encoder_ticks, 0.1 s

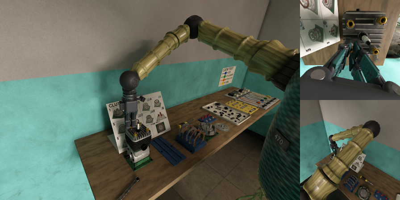R joints 117 43 46 113 100 60 25, 682 -218 228, 0 0 -100, -56 83 0, 8. Torso joints 811. Base. Camera 453 347 642, 21 -89 -41, -97 -24 4
3374,2541,2568,3328,3182,2731,2331,8,811,0,0,2048

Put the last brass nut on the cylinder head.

3388,2531,2546,3329,3186,2713,2622,0,811,0,0,2048
